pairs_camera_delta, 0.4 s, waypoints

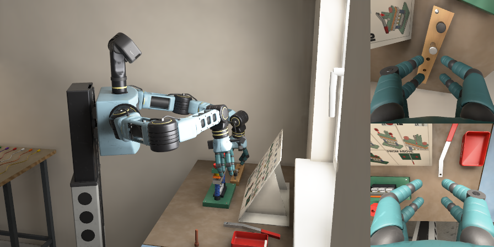R 156 176 1590, 19 96 22, -22 26 -94, 31, tips 19 -24 131, 19 24 131, -19 24 131, -19 -24 131. L 246 177 2026, 0 89 45, -100 2 -3, 27, tips 19 22 131, 19 -22 131, -19 -22 131, -19 22 131. Base. Camera 1581, -2 -96 -26

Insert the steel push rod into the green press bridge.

R: position x=+0 y=+0 z=+0 grip=+1 thumb thumb_x=+0 thumb_y=+0 thumb_z=+0 index index_x=+0 index_y=+0 index_z=+0 middle middle_x=+0 middle_y=+0 middle_z=+0 ring ring_x=+0 ring_y=+0 ring_z=+0 | L: position x=-1 y=+35 z=+7 rotation rx=+0.3 ry=+1.9 rz=+0.4 grip=+1 thumb thumb_x=+0 thumb_y=+0 thumb_z=+0 index index_x=+0 index_y=+0 index_z=+0 middle middle_x=+0 middle_y=+0 middle_z=+0 ring ring_x=+0 ring_y=+0 ring_z=+0 | base forward=+0 left=+0 turn_left=+0.0
